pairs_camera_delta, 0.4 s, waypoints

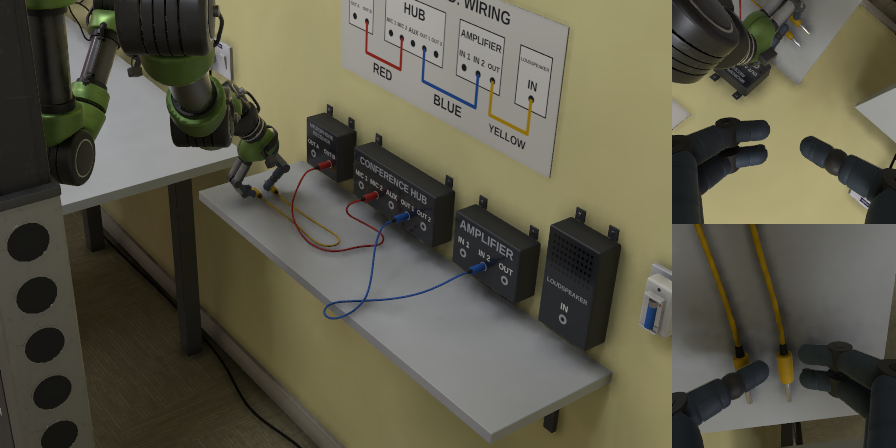R -165 -68 2221, -3 84 54, -87 24 -43, 23, tips 0 -21 129, 12 20 131, -12 20 131. L -305 -310 2151, 71 46 53, -66 18 73, 24, tips 0 22 129, 12 -20 131, -12 -20 131. Base. Camera 1070, 1 -86 -50

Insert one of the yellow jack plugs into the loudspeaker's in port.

R: position x=+0 y=+10 z=+5 rotation rx=+0.1 ry=+0.0 rz=+0.0 grip=+1 thumb thumb_x=+0 thumb_y=+0 thumb_z=+0 index index_x=+0 index_y=+0 index_z=+0 middle middle_x=+0 middle_y=+0 middle_z=+0 | L: position x=+0 y=+0 z=+0 thumb thumb_x=+0 thumb_y=+0 thumb_z=+0 index index_x=+0 index_y=+0 index_z=+0 middle middle_x=+0 middle_y=+1 middle_z=+0 | base forward=+0 left=+0 turn_left=+0.0
